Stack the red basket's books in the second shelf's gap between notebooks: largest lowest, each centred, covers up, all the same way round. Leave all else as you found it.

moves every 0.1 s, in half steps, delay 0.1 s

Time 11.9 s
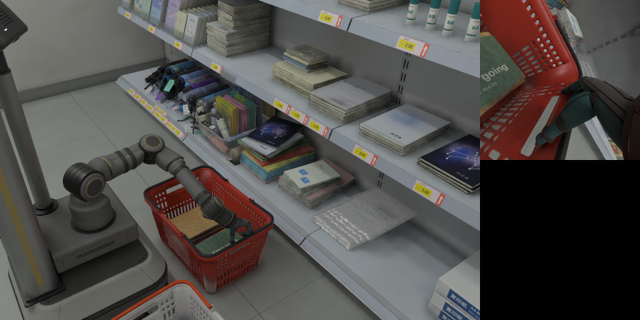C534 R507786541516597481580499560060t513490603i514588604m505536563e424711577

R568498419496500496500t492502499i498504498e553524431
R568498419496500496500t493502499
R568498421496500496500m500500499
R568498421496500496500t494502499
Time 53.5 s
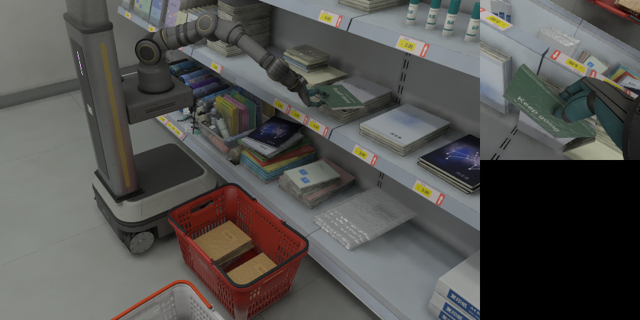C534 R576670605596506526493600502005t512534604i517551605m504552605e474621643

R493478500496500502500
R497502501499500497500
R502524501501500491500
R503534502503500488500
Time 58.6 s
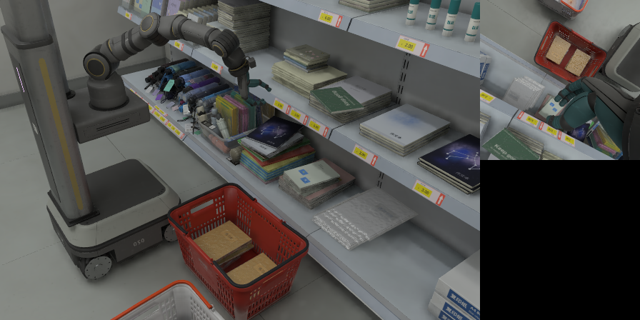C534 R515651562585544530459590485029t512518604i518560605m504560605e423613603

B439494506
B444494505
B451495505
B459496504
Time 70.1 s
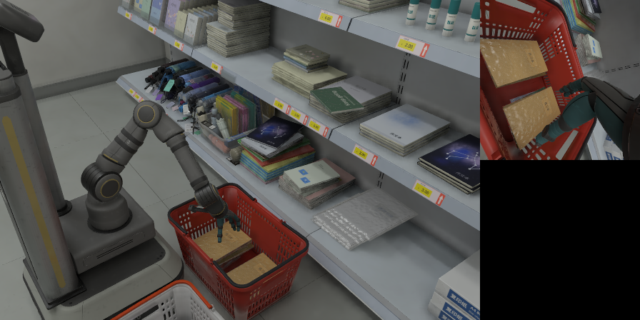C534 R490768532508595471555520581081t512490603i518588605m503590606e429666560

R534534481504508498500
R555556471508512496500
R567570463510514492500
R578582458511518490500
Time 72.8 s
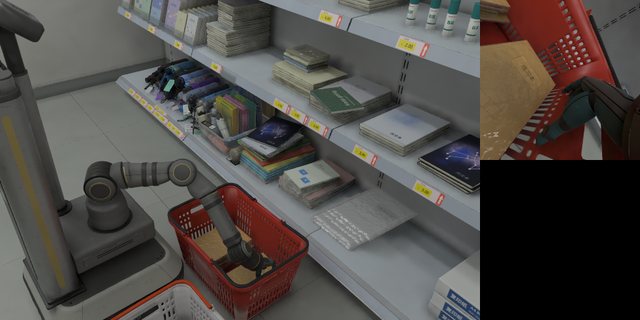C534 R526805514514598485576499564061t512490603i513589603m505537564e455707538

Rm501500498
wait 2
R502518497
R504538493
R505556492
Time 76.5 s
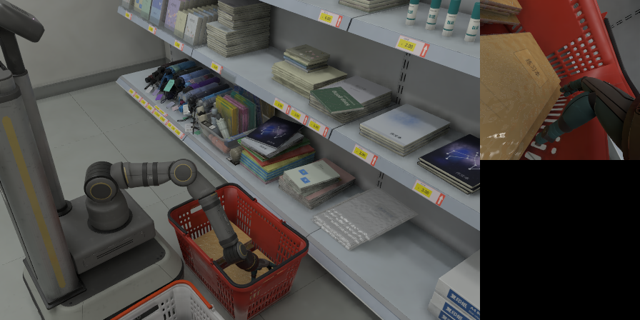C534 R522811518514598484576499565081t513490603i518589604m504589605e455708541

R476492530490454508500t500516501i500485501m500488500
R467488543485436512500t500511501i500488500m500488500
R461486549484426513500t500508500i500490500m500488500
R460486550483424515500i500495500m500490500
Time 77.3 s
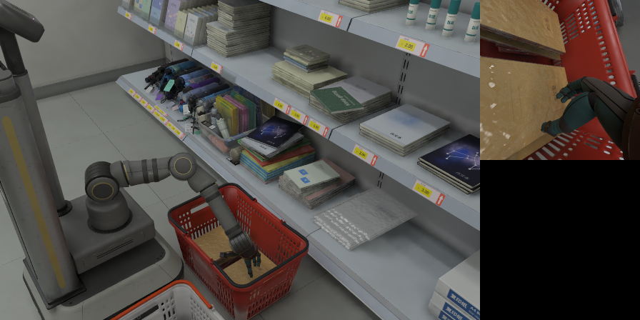C534 R511807532515597479514519597051t513506605i518568606m504570605e453707549

R458486549483422515500t500503500
R458486549483422515500t500503500i500499500m500499500
R458488549483422515500t500510499i500494499m500496499e479508553
R460488550483424515500t500500499i500501500m499500500
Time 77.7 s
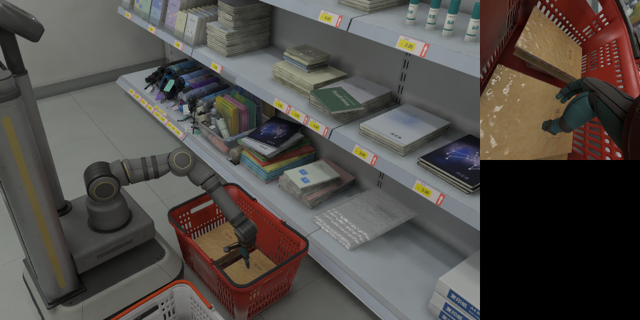C534 R505805540517596477471527592042t513511605i518565605m504567605e451707556

R461488549484428513500t500499500m500501500
R473490535488448511500
R482494520m500501500
R493498507498488503500
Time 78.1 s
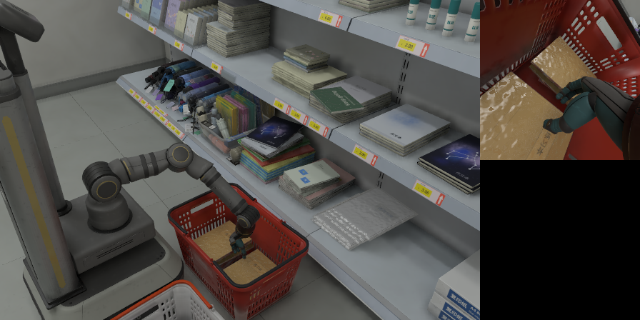C534 R500804546519595476442531575045t513510605i518568605m504568605e448708563

hold
hold
hold
R501520498500498500500
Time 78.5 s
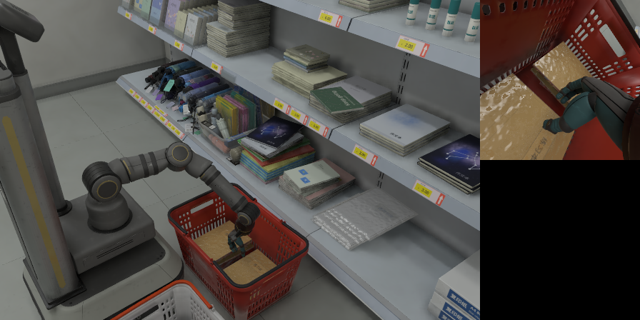C534 R499804546519595476440531574045t513510605i518568605m503568605e448708563

R501540496
R501560496495498497500
R499568497491498492500
R501564498483498486500
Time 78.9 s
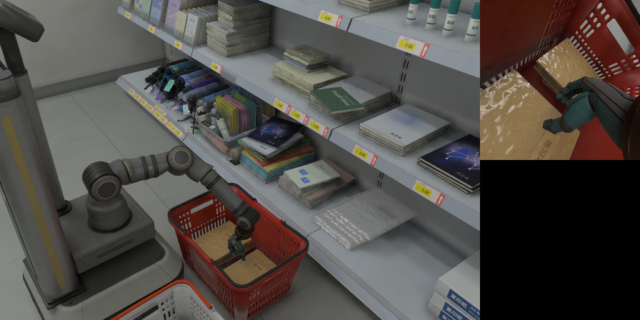C534 R499811545521594474440533573045t513510605i518568605m503568605e448713562

R501552498477498480500
R501538498470500476500t500506500i500497500m500498500
R502526497466500471500t500502500i500498500
R504518493463500469500t500503500m500499500
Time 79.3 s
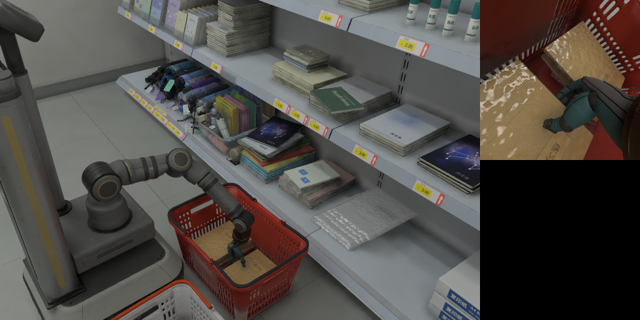C534 R500819544533585460445552566041t513513605i518566605m503567605e445716568

R505514492461500468500t500509498i500494499m500496499
R507508490462500470500t500504500i500495500m500495500
R508504491464500471500t500504500i500495500m500495500
R506496494470500476500t500497500i500496500m500496500
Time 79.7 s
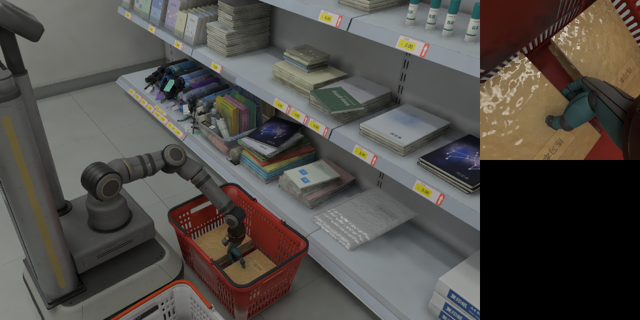C534 R501820543545571446454570554031t513518604i518561605m503562605e438719577

R502490501479500481500t500501500i500498500m500499500
R498482503484500487500t500509499i500495499m500498500
R498476503488500490500t501514497i500493498m500497499
R499472502488500490500t501517495i499489497m500495498
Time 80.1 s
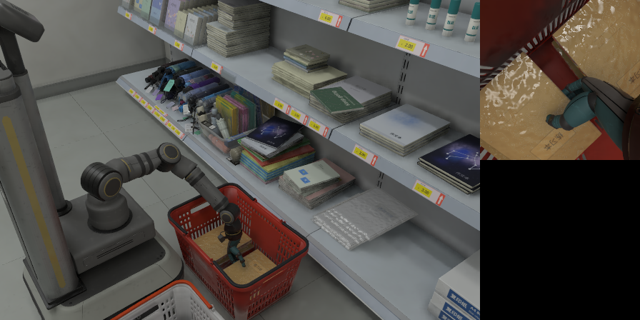C534 R502817543551560438462580546018t513527603i518556604m503559604e433720582

R499472502489500491500t501510497i499492498m500497499
R497472501489500491500t501507498i500493498m500498499
R499472502489500491500t501505498i500493498m500498500
R499478502t501505498
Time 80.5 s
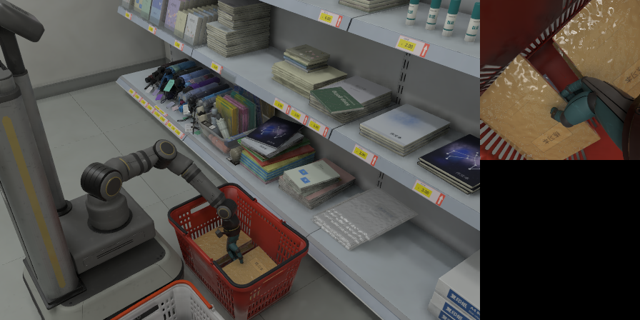C534 R502812543554553435466585541009t514534601i517554604m503556603e429719585

hold
hold
Rt500501499i500494498m500501500
Rt500502499
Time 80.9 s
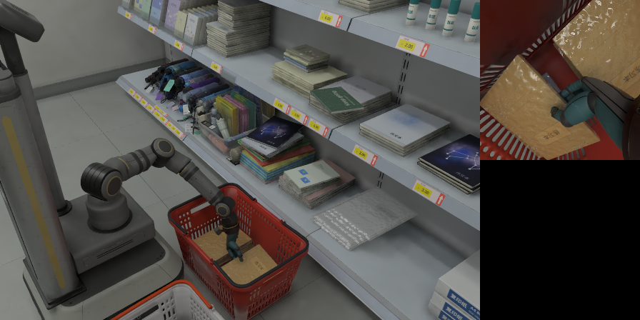C534 R502811543555552434467585540009t514533601i517555604m503555604e428719586

Rt500504499i500492498m500500499
Rm500499500
Rt500505498
hold
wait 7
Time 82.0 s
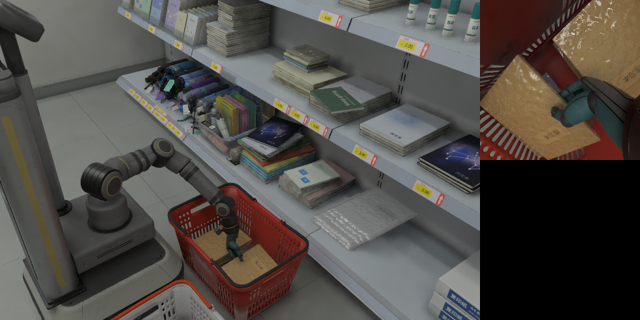C534 R502811543555552434467585540008t514534600i518555605m504555603e427719586

hold
hold
hold
hold
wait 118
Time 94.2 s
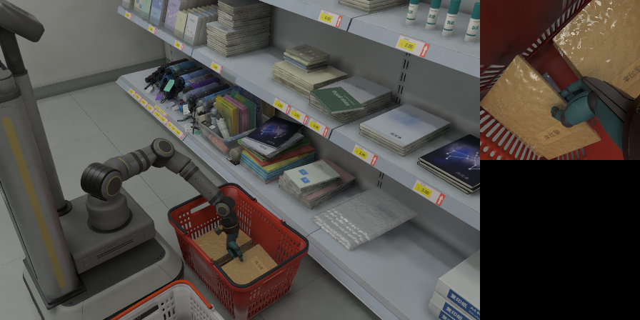C534 R502811543555552434467585540008t514534600i518555605m504555603e427719586

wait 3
R501486498498500499500
R503470495497500498500
R505456492495500497500
R508446491495500497500
R505434492
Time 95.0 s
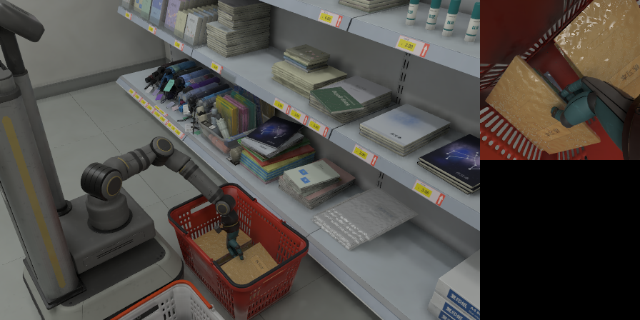C534 R502807542555550434468586539009t514534601i518555605m504555603e426716587

R504420493
R499404497498500499500
R496388499497500498500
R486370503495500497500t501506498
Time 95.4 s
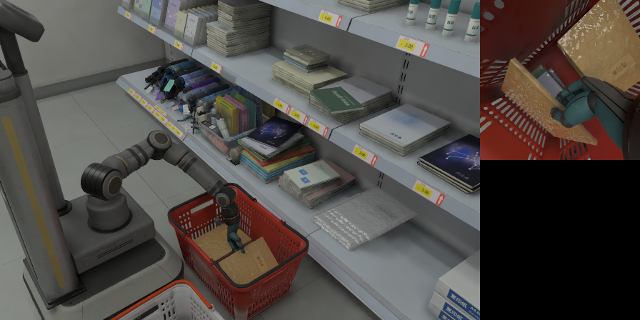C534 R503795541556549433469587538011t513532601i518557605m504555603e424708589

R478356505493502496500
R471346512492500495500t501510497i499488496m500495499
R466340516492496495500i500492498m500494499
R466338526493486496500
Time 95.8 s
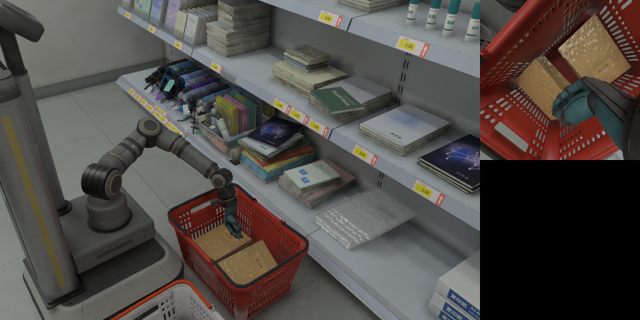C534 R500772542557545432471589535000t514539599i517547602m504552603e413696592

R467338536493476496500t499491505i501504503m500501502
R470340550495464497500t499493505i500502503m500500503
R472344561497454498500t499495504i500500502m500499502
R476346570497444501500t500501501i500495500m500496500
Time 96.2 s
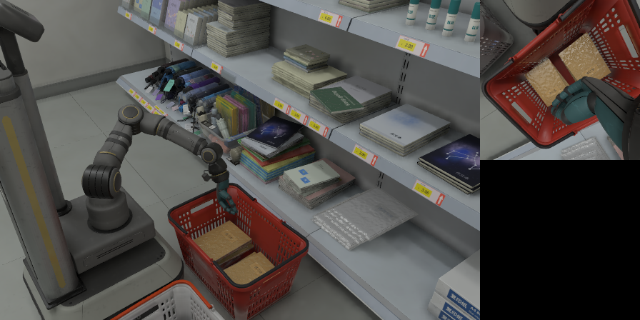C534 R494743550570542442468591527004t513532604i518549606m503550605e398683591

R478350577499436502500t500504501i500493500m500495500
R481352581499430502500t500504500m500495500
R482354582499428502500m500495500
R482356582499426502500t500507498i499495498m500498499
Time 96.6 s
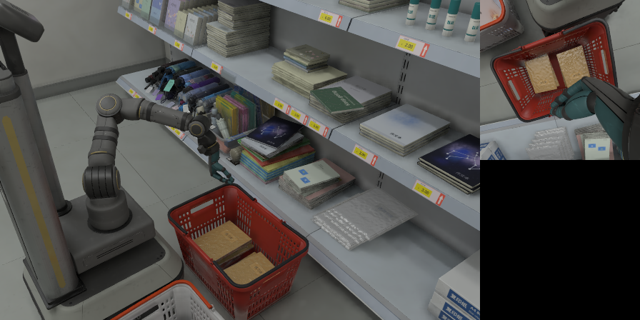C534 R492722561584542466461591516000t513535605i518544606m503545605e386671584

R484356583499426502500t501515494i499489496m500497498
R486356584500426500500t501508497i499495498m500500499
R486356584500426500500t501504499i499496499
R488356583502426501500i499497499
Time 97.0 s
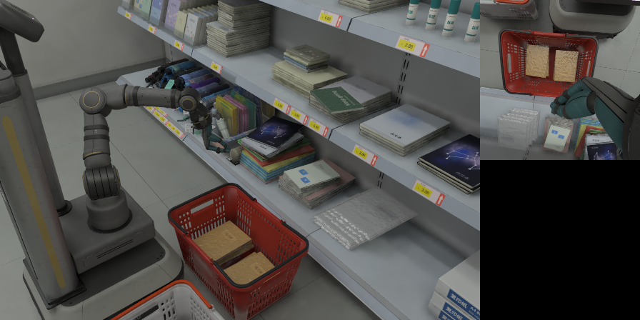C534 R489700576590543502457590498000t511537604i518542605m503544604e380662575

R488358581501426503500
R490366577502430501500t501504498i500498499
R491378568500436500500i500498499
R494396561500446500500
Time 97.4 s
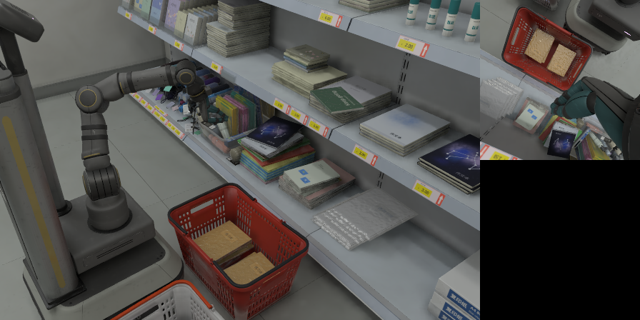C534 R487678590582544536460590482000t511536605i518542605m503544604e385655566

R496412550500456500500t501505498
R497440534502470501500
hold
hold
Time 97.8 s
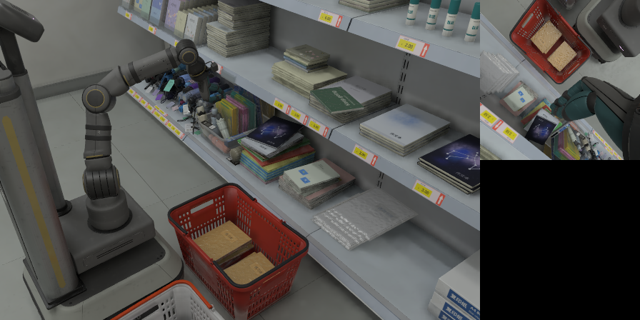C534 R485665598571545554465589473000t511535604i518541605m503544604e392653562

Ri501499500
Rt501504499
hold
hold
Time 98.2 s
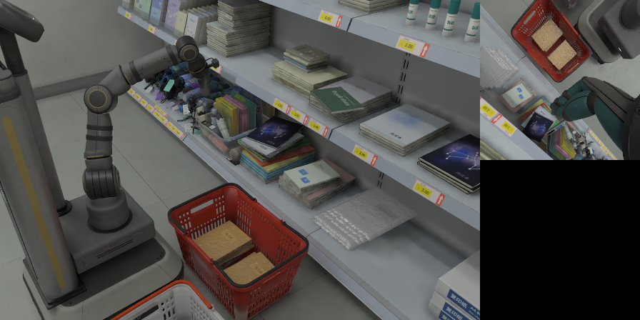C534 R485664599570544555465590473000t511536604i519542605m503544604e392652562

Ri499499499
hold
R503502499
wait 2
Rt501504498
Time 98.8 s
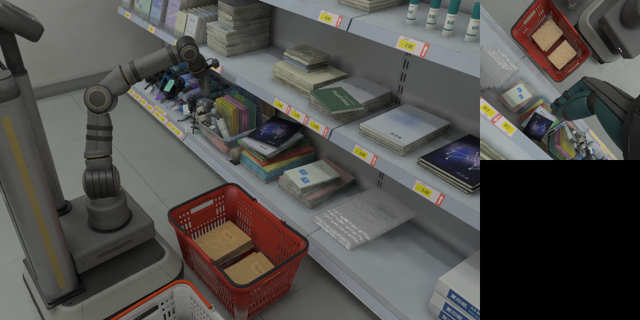C534 R486664599570544555465590473000t511536604i518541605m503544604e392652562

hold
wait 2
R502528482508518505500t501499500i501505501m500504501
R501558465517538511500t500480503i502522504m500515504
R501582451523554515500t500461501i502542501m500539503
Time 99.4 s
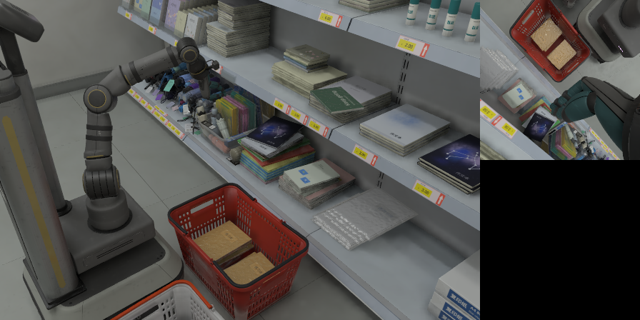C534 R486667597573544552461590478004t511531605i519546607m503549606e390652562

R500592445527562518500t501457498i500541499m500540500
R502596442527566520500i499530495e466510516
R502600439527568520500t501486497m500513497e476512518
R503602437527570520500i499507498e483512518
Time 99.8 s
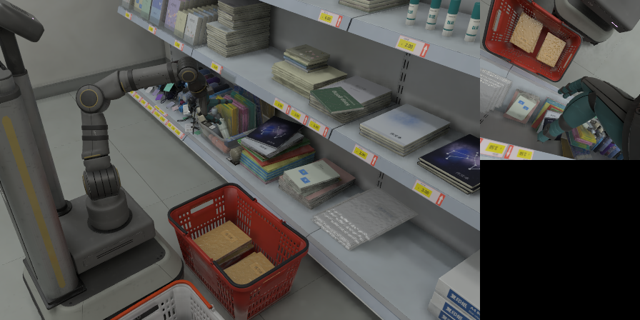C534 R487684586584546528449585512081t512489603i519589604m503589606e384654564

R503602440527570520500
R505600438529570521500
R505600438529570521500t501501500
R506600437529570521500
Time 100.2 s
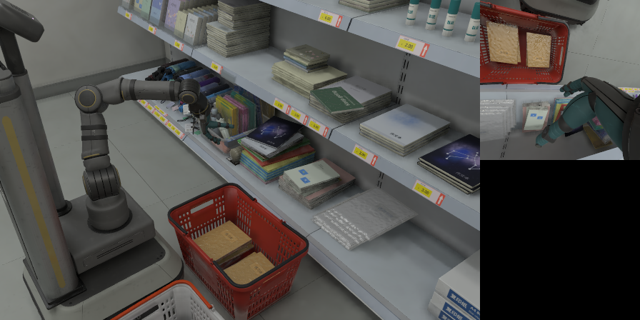C534 R487699577585553506450576540081t512489603i518590604m503590605e384656567

R506600439529570521500
R507600438529570521500
R507600438529568521500
R507600438529568521500
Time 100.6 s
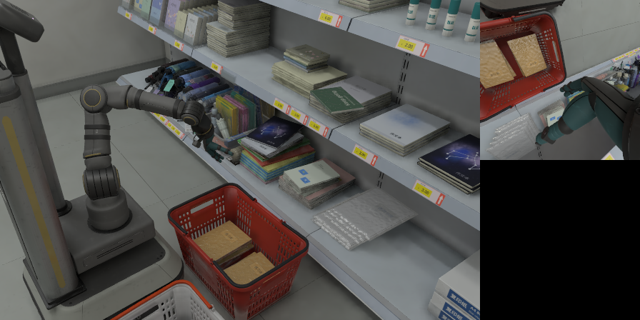C534 R488715566576563484463562569081t513490603i518590604m503590605e388657570

R507600438529568521500
R508600436529570521500
R508600436529570521500
R509600434527570520500
